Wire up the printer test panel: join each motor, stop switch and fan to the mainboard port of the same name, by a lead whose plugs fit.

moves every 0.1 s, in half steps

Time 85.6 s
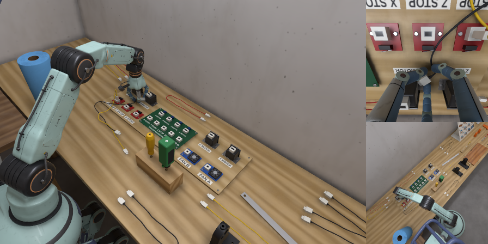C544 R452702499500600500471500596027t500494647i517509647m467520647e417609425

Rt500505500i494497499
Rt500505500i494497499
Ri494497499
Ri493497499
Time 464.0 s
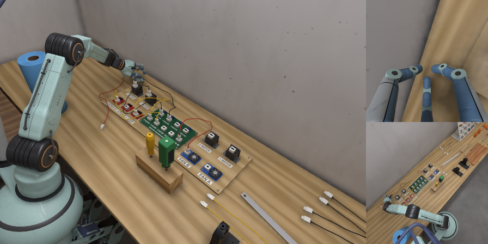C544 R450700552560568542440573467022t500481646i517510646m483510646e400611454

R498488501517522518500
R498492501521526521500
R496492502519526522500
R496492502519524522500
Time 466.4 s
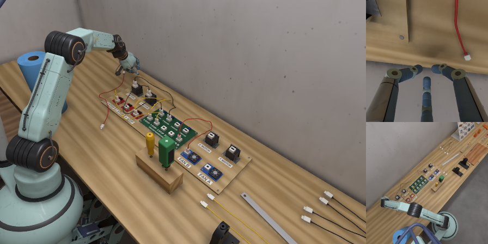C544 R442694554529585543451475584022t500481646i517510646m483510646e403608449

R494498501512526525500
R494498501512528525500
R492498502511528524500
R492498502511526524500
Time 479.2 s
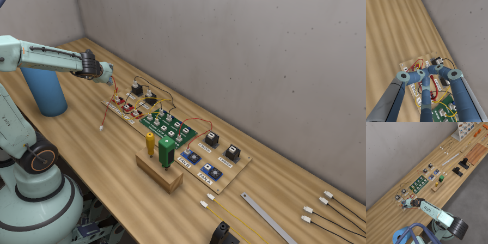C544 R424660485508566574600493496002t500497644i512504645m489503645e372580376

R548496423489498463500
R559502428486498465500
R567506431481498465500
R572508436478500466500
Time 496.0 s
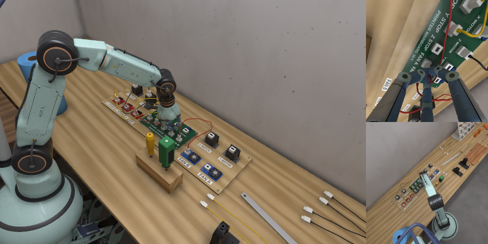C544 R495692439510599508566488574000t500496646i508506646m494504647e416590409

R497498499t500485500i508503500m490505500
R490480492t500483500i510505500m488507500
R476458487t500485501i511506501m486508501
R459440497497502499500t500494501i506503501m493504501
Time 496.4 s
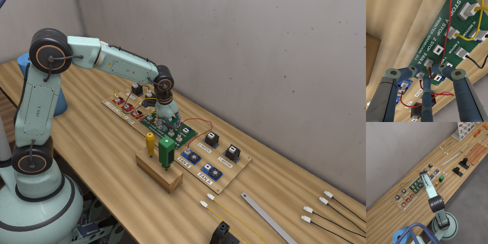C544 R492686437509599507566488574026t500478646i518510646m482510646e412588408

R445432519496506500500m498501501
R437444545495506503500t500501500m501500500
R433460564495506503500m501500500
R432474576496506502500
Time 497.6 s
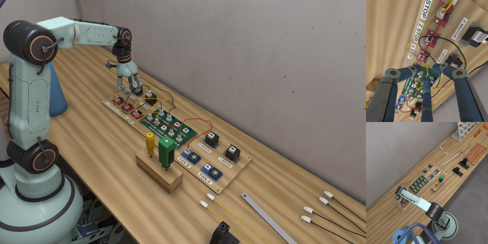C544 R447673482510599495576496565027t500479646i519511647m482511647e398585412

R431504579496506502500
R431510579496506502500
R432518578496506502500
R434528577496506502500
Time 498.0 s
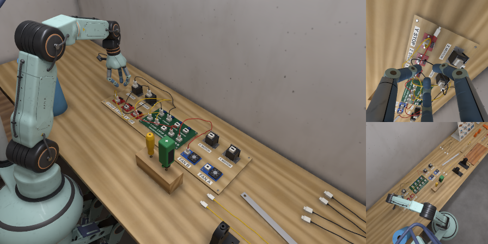C544 R432676499509599491579498561027t500479646i519511647m482511647e399589423

R438542571498506501500
R451564556498506501500
R465580538496506502500
R483572521
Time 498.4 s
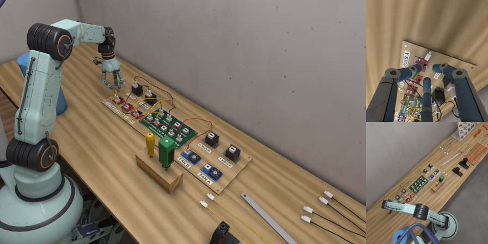C544 R422690509508599488582500557027t500479646i519511647m482511647e399596436

R494556507
R502530499
R501510497
hold
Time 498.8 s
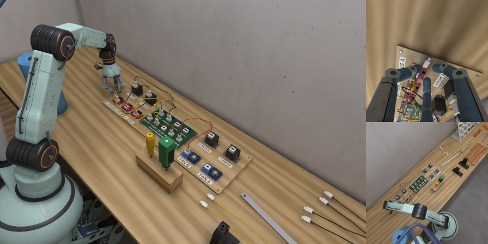C544 R422696509508599488582500557027t500479646i519511647m482511647e399598439

R500500500
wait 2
R500504500
R498508501
R498510501500498500500
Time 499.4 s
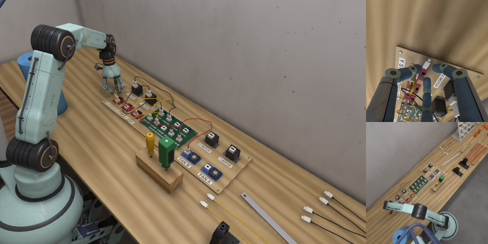C544 R422697510508599488582500558027t500479646i519511647m482511647e399598439

R498510501500496500500
R498512501
R498512501500498500500
R500512500500496500500
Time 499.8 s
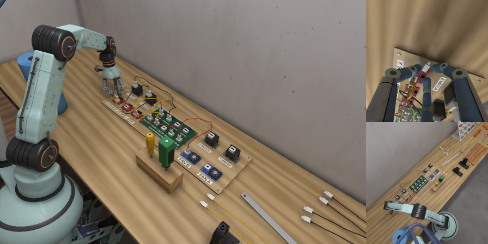C544 R422699510508599488580500559027t500479646i519511647m482511647e399599440

R499512498
R499510498500498500500
R498508501
R500508500
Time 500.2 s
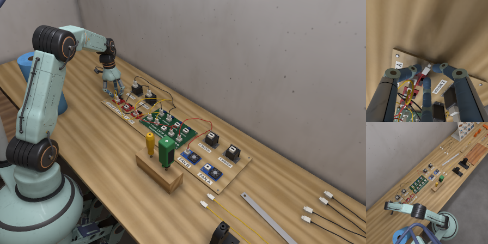C544 R421701510508599489579500561027t500479646i519511647m482511647e400599441

R500508500
R500506500
R500500500
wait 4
Ri500501500
Rt500504500i496498500m504497500
hold
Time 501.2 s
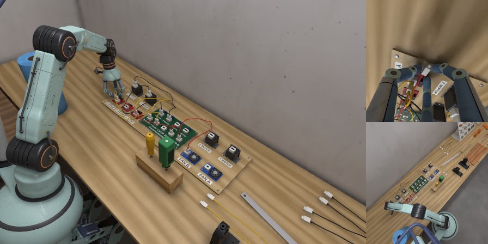C544 R421702510508599489579500561023t500480646i517510647m483510647e400599441

Rt500504500i496498500m504497500
R500498500t500505500i496498500m505497500
Ri496498500m505498500
Rt500499500i498499500m501500500
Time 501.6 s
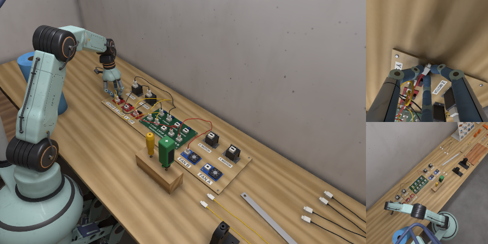C544 R421702510508599489579500561016t500484647i514509647m486508648e400599441

Rt500503498i495497497m505497497
Rt500507496i491494494m509494494
Rt500511495i489493493m512492492
Rt500509496i494495497m508494495
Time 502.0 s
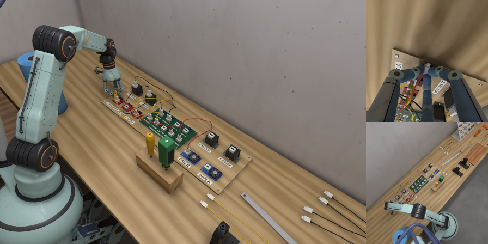C544 R421701510508599489579500561007t500486645i508507644m491506644e400599441

R500502500t500505498i497496499m505496497
Ri498496499
Rt500505498i497495498m506496496
Rt500506498i496495497m508495496
Rt500507497i495494496m509494495
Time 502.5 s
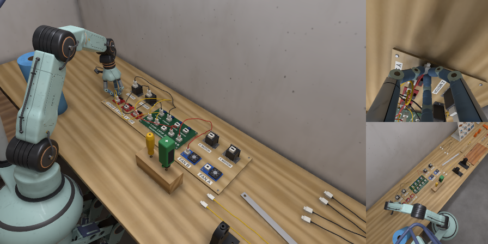C544 R421701510508599489579500561007t500486645i507507644m491506645e400599441

hold
Rt500507497i494493496m509494494
Rt500508497i494494496m509494495
hold
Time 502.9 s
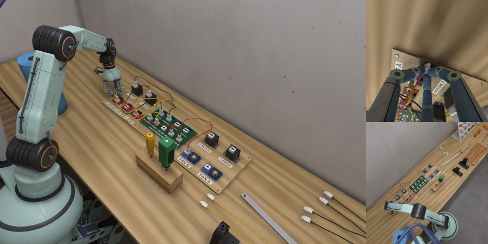C544 R421701510508599489580500561006t500487645i507507644m491506645e400599441

R500498500502498499500
R500478500504496500500
R498450496508494498500t500506497i496495497m506495496
R499422489515486495500t500503499i498495498m502499499
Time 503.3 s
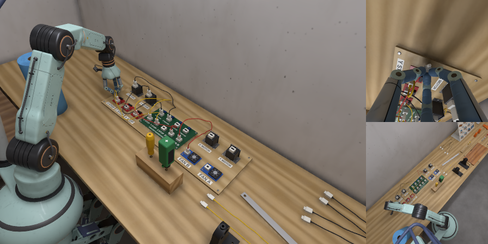C544 R421696510509599492578498563002t500489645i508508645m496502643e399597437

R496410478521478493500
R490416454519476493500i497495497
R482432433513476494500t500505498i495494497m502499499
R477456418508476494500
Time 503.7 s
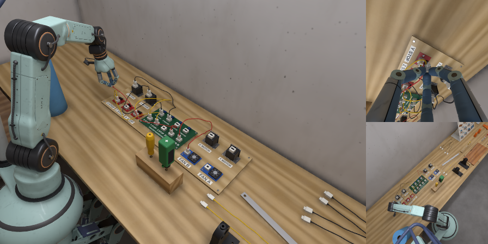C544 R420679501514599507566485574002t500489645i509507645m495503643e394585417

R474476406504474494500i493494496m504498498
R474490402500474496500t500506497i492493495m505497497
R474500402498476496500t500507497i491492494
R473516404496476495500m505497497
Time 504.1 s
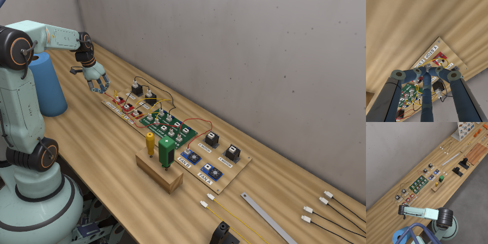C544 R414676480516598513550481585002t500489645i508507645m496502643e389580393

R475534412494476496500
R480558428487476500500
R486576445478476501500
R490588465475476503500
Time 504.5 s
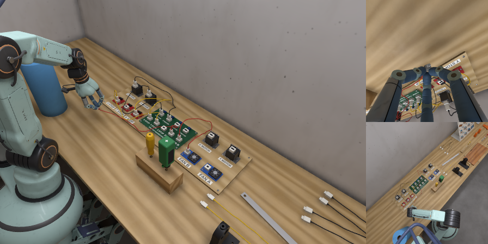C544 R410687464516599507533488594001t500489645i508507645m496502643e387579386

R496588482476480505500
R498574492484488503500
R499550498
R499524498
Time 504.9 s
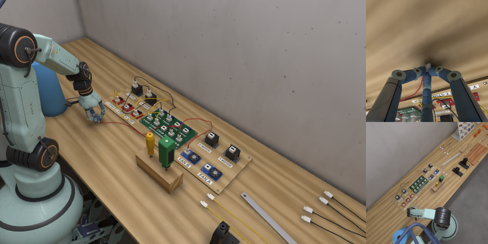C544 R409702461514599497524500597001t500488646i508507645m497502642e390581400

Rt500506497i493494496m502498499
Rt500508496i492493495m503498499
hold
hold
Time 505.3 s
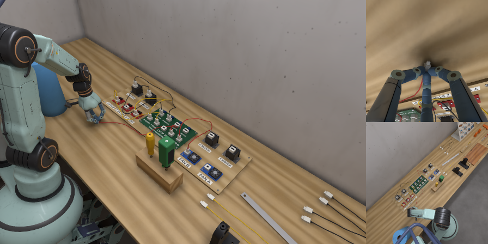C544 R409703461514599497524500597001t500487646i508507645m498501641e390581400

R503510501
R503512503
R501500502m501500500
R502498504500500500500
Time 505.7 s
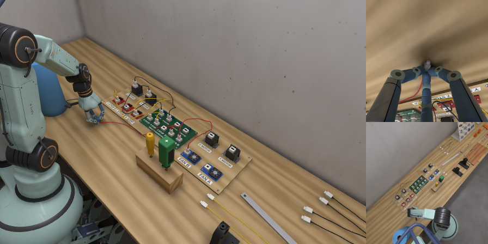C544 R409703460513599497524500597001t500488646i508507645m498500641e390581400

Rt500509496m504499499
Ri491491494
Ri492493495
hold
Rm503499498
Rt500501498i498496497m498502500
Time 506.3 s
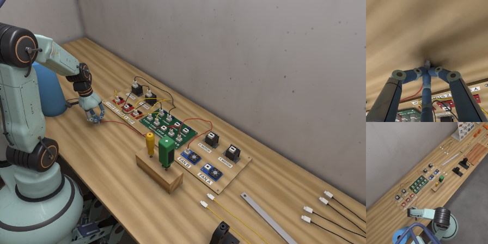C544 R409703461513599497524500597000t500490645i507507645m498501642e391581400

Rt500493500i506501500m489507503
Rt500488502i512504502m484510505
Rt500488502m485509505
R502498499
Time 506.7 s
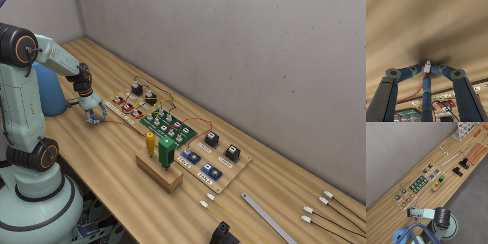C544 R409703461513599497524500597024t500478647i517510646m483510646e391581400

Rt500498500
Ri502501500
hold
hold
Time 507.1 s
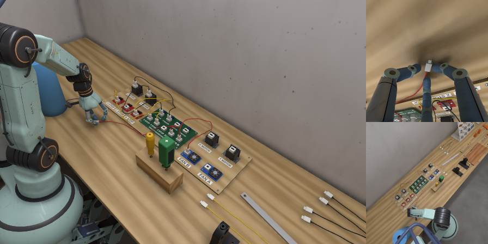C544 R409703461513599497524500597029t500477646i519511647m481511647e390581400

hold
hold
hold
hold
R501486502499504503500i499499500m501499500
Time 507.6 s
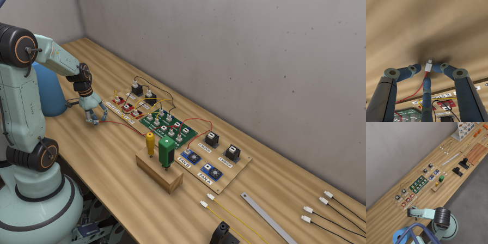C544 R409703461513599497524500597029t500477646i520511647m481511647e390581400

R501474502497510503500t500508497i489494495m511494495
R502476499495520509500t500503500i497498500m502499500
R503482501492530512500t500510496i487492493m514492493
R505486502491534513500t500497502i503501502m498502502
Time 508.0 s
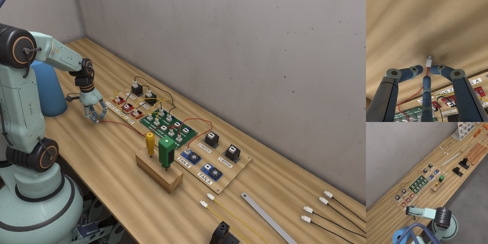C544 R409698461507599492537505593016t500483645i513508645m487508645e390581400

R507488501490532516500t500498502i504502502m496502502
R507488501490532516500i507504504
R508488503492534515500t500499501
R510490502492534517500
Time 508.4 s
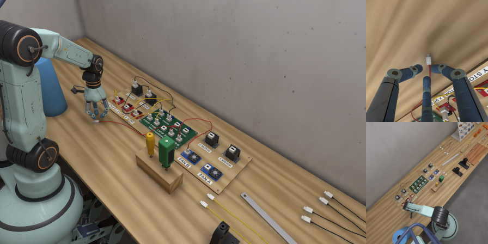C544 R410695461493599485558516580022t500481647i517509647m484509646e392582404

R512490501491532518500
R512492501491530518500
R512492501491532518500
R513492499491532519500
